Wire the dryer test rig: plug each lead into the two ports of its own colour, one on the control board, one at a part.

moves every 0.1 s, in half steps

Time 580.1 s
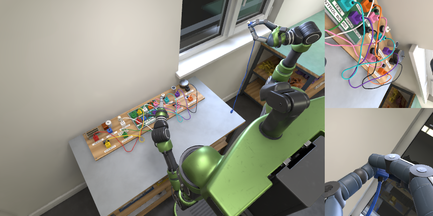C553 R601629462414480547549438562000t500491645i512497642m488516647e659715448 L492744429492563578514424563126t500575645i512426647m488426647e525775313

hold
hold
hold
hold
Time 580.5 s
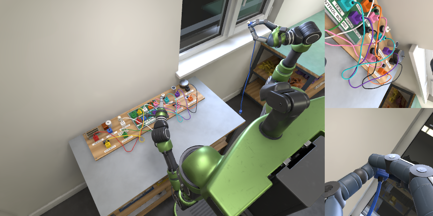C553 R601629462414480547549438562000t500491645i512497642m488516647e659715448 L492744429492563578514424563126t500575645i512426647m488426647e525775313

hold
hold
hold
hold
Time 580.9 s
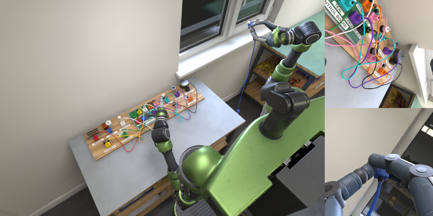C553 R601629462414480547549438562000t500491645i512497642m488516647e659715448 L492744429492563578514424563126t500575645i512426647m488426647e525775313

hold
hold
hold
hold
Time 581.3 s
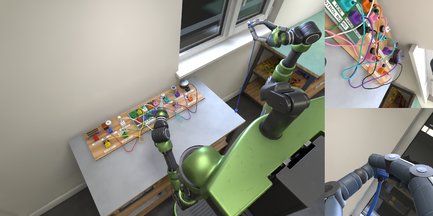C553 R601629462414480547549438562000t500491645i512497642m488516647e659715448 L492744429492563578514424563126t500575645i512426647m488426647e525775313

hold
hold
hold
hold
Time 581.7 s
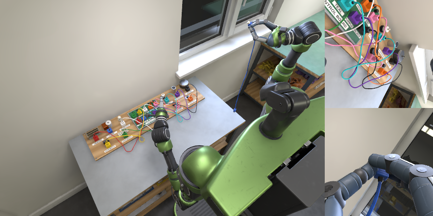C553 R601629462414480547549438562000t500491645i512497642m488516647e659715448 L492744429492563578514424563126t500575645i512426647m488426647e525775313

hold
hold
hold
hold
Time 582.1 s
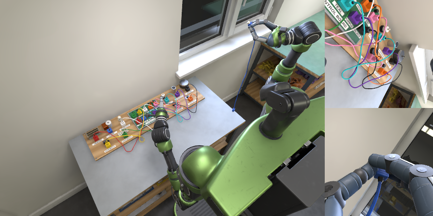C553 R601629462414480547549438562000t500491645i512497642m488516647e659715448 L492744429492563578514424563126t500575645i512426647m488426647e525775313

hold
R492514493498496501500
R483534492494494501500
R471560490488490503500
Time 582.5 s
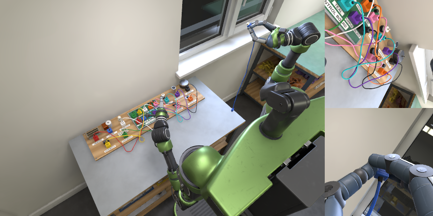C553 R600631461414480546548439563000t500491645i512497642m488516647e657717448 L492744429492563578514424563126t500575645i512426647m488426647e525775313

R461580488483488506500
R453596485479484508500
R448604485477484507500
R448606483477482507500
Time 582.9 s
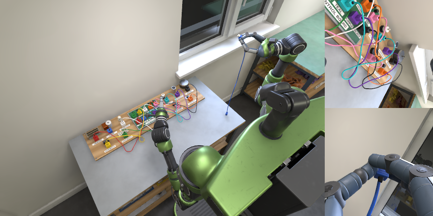C553 R593647460411482542545449573000t500491645i512497642m488516647e648733442 L492744429492563578514424563126t500575645i512426647m488426647e525775313

R447608481476482505500
R447608481477482507500
R447608481477484507500
R447608481475484507500
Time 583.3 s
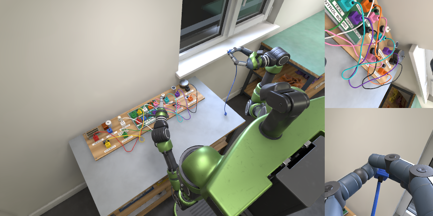C553 R584665457408483535539462584000t500491645i512497642m488516647e636751431 L492744429492563578514424563126t500575645i512426647m488426647e525775313

R449606480474484506500
R453596480478484504500
R458584482479486503500
R467566487484490503500
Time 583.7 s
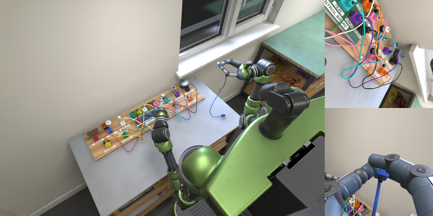C553 R575682454405484529532475591000t500491645i512497642m488516647e627763415 L492744429492563578514424563126t500575645i512426647m488426647e525775313

R475548490488494503500
R486528493494496501500
hold
hold
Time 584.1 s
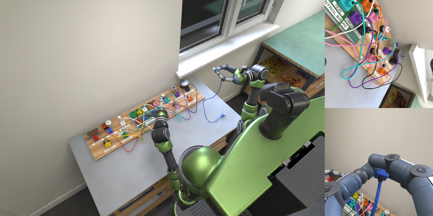C553 R572689453405485527529480594000t500491645i512497642m488516647e625766409 L492744429492563578514424563126t500575645i512426647m488426647e525775313

hold
hold
R500498496
hold
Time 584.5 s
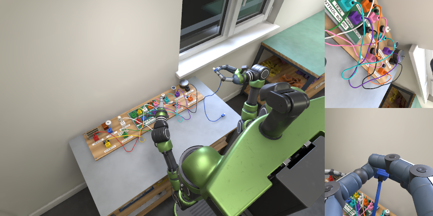C553 R572689453405485527529480594000t500491645i512497642m488516647e625766409 L492744429492563578514424563126t500575645i512426647m488426647e525775313

B500502500
B500509500
R498498496 B500519500
B500529500
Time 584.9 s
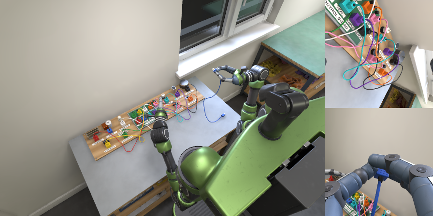C553 R570689452405485527529481594000t500491645i512497642m488516647e622766407 L490744427492563577514424563126t500575645i512426647m488426647e522775311

B500539500
B499547500
B499554500
B499560500
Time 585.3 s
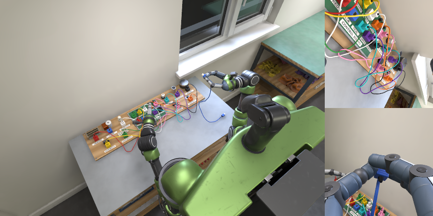C553 R553689440405485526529480594000t500491645i512497642m488516647e606766396 L473744416492563578514424563126t500575645i512426647m488426647e506775300

B500565500
B500567500
B500569500
B499570500
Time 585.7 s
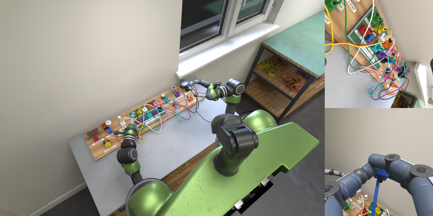C553 R530689424405485527529480594000t500491645i512497642m488516647e582766380 L449744400492563578514424563126t500575645i512426647m488426647e483775284

B499569500
B499565500
B500561500
B500556500
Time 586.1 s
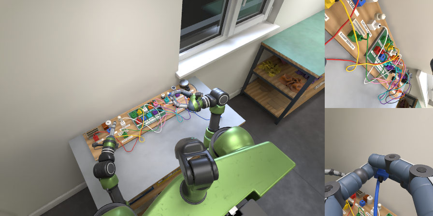C553 R506689408405485527529480594000t500491645i512497642m488516647e559766364 L426744383492562578514423563126t500575645i512426647m488426647e460775268

B500549500
B499541500
B499532500
B500522500
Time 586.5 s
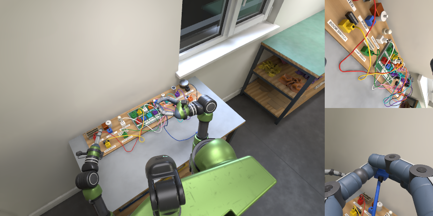C553 R491689397405485527529480594000t500491645i512497642m488516647e544766353 L411744373492562578513423563126t500575645i512426647m488426647e445775257

B500512500
hold
hold
hold
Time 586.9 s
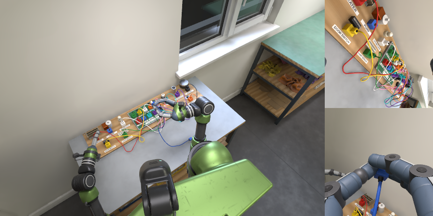C553 R489689396405485527529480594000t500491645i512497642m488516647e542766352 L409744371492563578514424563126t500575645i512426647m488426647e442775256

hold
hold
hold
hold
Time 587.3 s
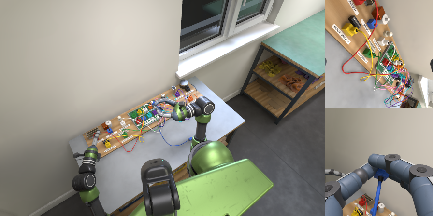C553 R489689396405485527529480594000t500491645i512497642m488516647e542766352 L409744371492563578514424563126t500575645i512426647m488426647e442775256

hold
hold
hold
hold
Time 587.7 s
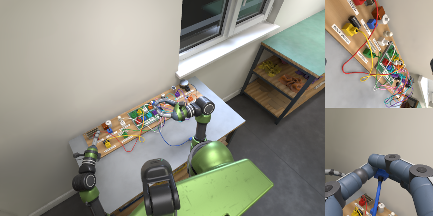C553 R489689396405485527529480594000t500491645i512497642m488516647e542766352 L409744371492563578514424563126t500575645i512426647m488426647e442775256

hold
hold
hold
hold
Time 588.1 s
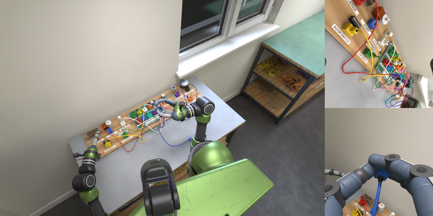C553 R489689396405485527529480594000t500491645i512497642m488516647e542766352 L409744371492563578514424563126t500575645i512426647m488426647e442775256

hold
R497506504495502498500
R495514509487506495500
R493528519476510491500
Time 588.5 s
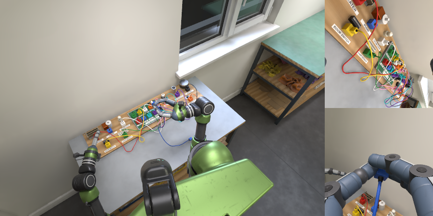C553 R489690397405488529531484594000t500491645i512497642m488516647e542767351 L409744371492563578514424563126t500575645i512426647m488426647e442775256

R490538525469512490500
R489546532464514488500
R489550532461516488500
R489552534458518487500
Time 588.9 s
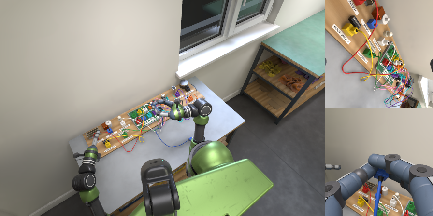C553 R487699403407501538538502593000t500491645i512497642m488516647e540768348 L409744371492563578514424563126t500575645i512426647m488426647e442775256

R489552534457518485500
R488552535458518487500
R488554535458516487500
R488554536458516487500
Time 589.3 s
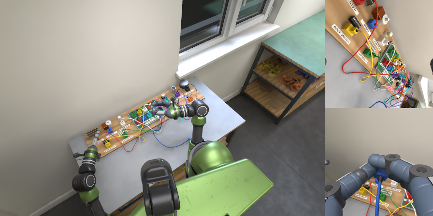C553 R485708410412519544548521585000t500491645i512497642m488516647e539769346 L409744371492563578514424563126t500575645i512426647m488426647e442775256

R488554536458518487500
R486552535458518487500
R486552535458518487500
R486552535458518487500
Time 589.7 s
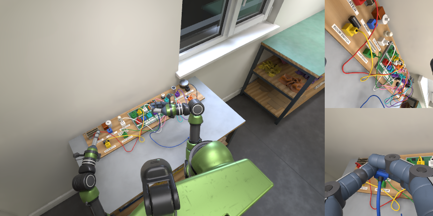C553 R483718416419537546558536573000t500491645i512497642m488516647e537769347 L409744371492563578514424563126t500575645i512426647m488426647e442775256

R488552536458518487500
R488554536458518487500
R488552536458518487500
R488552535458518487500
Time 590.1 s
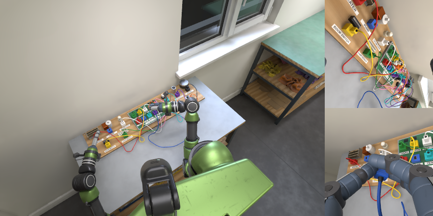C553 R481728423427554542568548556000t500491645i512497642m488516647e536768349 L409744371492563578514424563126t500575645i512426647m488426647e442775256

R488552535458518487500t500515493i500497498m500475488
R488554535458518487500t500513494i500498498m500477489
R489554534458518487500
R488554535460518486500t500512494i500498499
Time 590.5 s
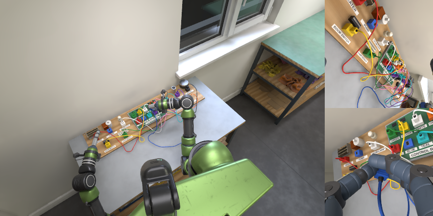C553 R479738429436569534577553535000t500492645i512497641m488516647e534766352 L409744371492563578514424563126t500575645i512426647m488426647e442775256

R488554535460518486500m500476489
R487554533461520488500
R487552533459520488500t500514494i500497498m500475488
R489554532458520487500
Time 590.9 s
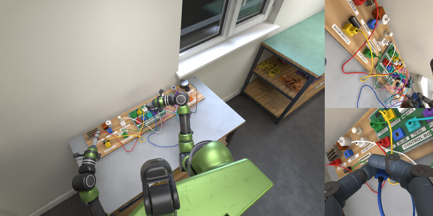C553 R477748435445581522584553513000t500492645i512497642m488516647e531764356 L409744371492563578514424563126t500575645i512426647m488426647e442775256

R489552532460520486500t500512495i500498499m500476489
R488554530460520486500
R490552529461520488500t500516492i500496497m500473487
R489554527461520488500t500514493i500497498m500475488
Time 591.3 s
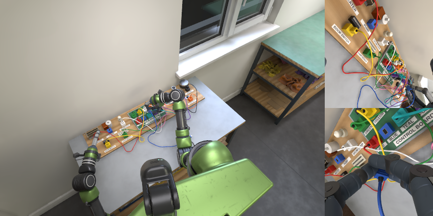C553 R475757440454588507588547491000t500492645i512496641m488516647e529761361 L409744371492563578514424563126t500575645i512426647m488426647e442775256

R490552527460520486500t500512495i500498499m500476489
R491554522460520486500t500516493i500496498m500473487
R494554520460520486500t500514494i500497498m500475488
R494556516460520486500t500518491i500494497m500472486
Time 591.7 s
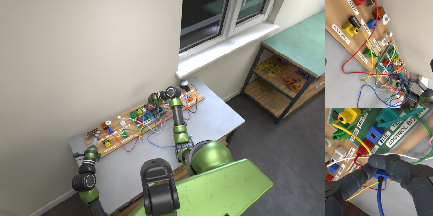C553 R474767444461591490589535471000t500492645i512496642m488516647e526757366 L409744371492563578514424563126t500575645i512426647m488426647e442775256

R495554513461518488500t500513494i500498498m500476488
R497548508465516488500t500512495i500499499m500476489
R498542505470516488500t500516492i500496497m500473487
R497532504475512490500t500512495i500498499m500476489
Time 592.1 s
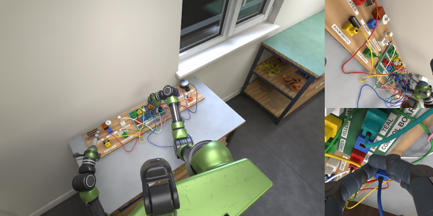C553 R473776446466590475588521456000t500492645i512497641m488516647e525754371 L409744371492563578514424563126t500575645i512426647m488426647e442775256

R494524501481510493500
R487516502
R481510502
R471506505
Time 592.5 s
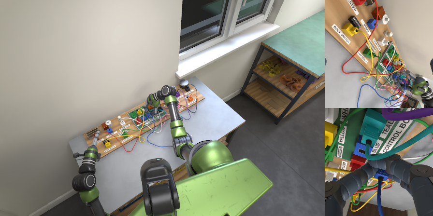C553 R471779446467589470586516452000t500491645i512497642m488516647e523752373 L409744371492563578514424563126t500575645i512426647m488426647e442775256

R463504506
R461504507
R466502507t500517491m500480493
R475500507
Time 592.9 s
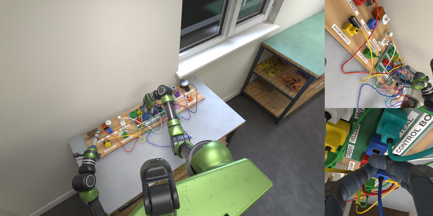C553 R465780448467589470587516453000t500493644i512497642m488517648e521750374 L409744371492563578514424563126t500575645i512426647m488426647e442775256

R483498506
hold
hold
hold
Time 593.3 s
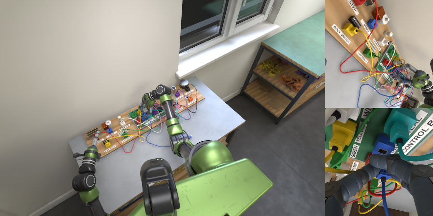C553 R464780449467589470587516453000t500494644i512498642m488518649e520749375 L409744371492563578514424563126t500575645i512426647m488426647e442775256

hold
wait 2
R500498500
hold
hold
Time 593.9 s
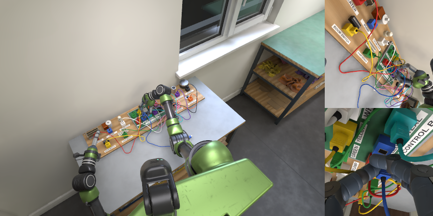C553 R463780449467589470586516453000t500494644i512498642m488518649e519749375 L409744371492563578514424563126t500575645i512426647m488426647e442775256

hold
R497502499497498493500
R494504501493498486500
R492506502491498480500
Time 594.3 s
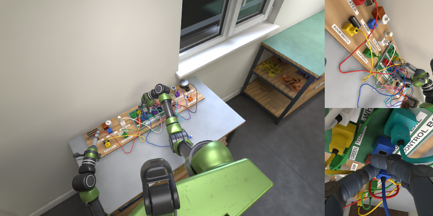C553 R463780449471590468587511453000t500494644i512498642m488518649e518747377 L409744371492563578514424563126t500575645i512426647m488426647e442775256

R489508501491498480500
R493508499495498485500
R497510499
R501510497
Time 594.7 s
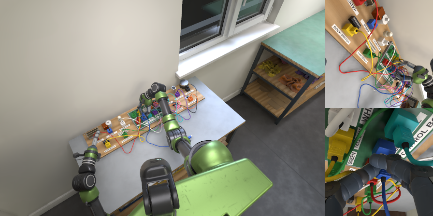C553 R462782450479591464588502453000t500494644i512498642m488518649e515743379 L409744371492563578514424563126t500575645i512426647m488426647e442775256

R501510497
R501510497
R499510498
Rt500518490i500494497m500475489
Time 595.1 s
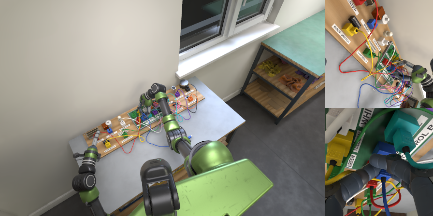C553 R462784450479591465588502453000t500494643i512498642m488518649e515744379 L409744371492562578514424563126t500575645i512426647m488426647e442775256

Rt500522487i500491495m500472487
Rt500525484i500488493m500469485
Rt500527481i500486492m500466483
Rt500530478i500484490m500463481
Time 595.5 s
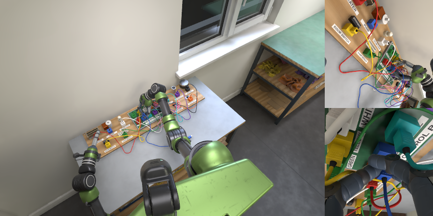C553 R462784450479591465588502453000t500495642i512496641m488518649e515743379 L409744371492562578514424563126t500575645i512426647m488426647e442775256

Rt500531477i500483489m500462479
hold
Rt500530478
R502508499497500504500
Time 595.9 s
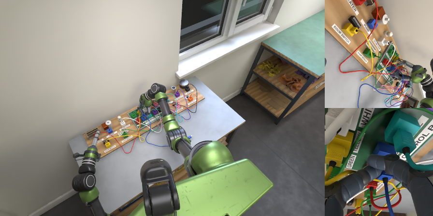C553 R462784450479591464589502453000t500496642i512495641m488519649e515743379 L409744371492562578514424563126t500575645i512426647m488426647e442775256

R502512499495500504500
R499514498498498496500
R496514497503498488500
R493512494509500482500
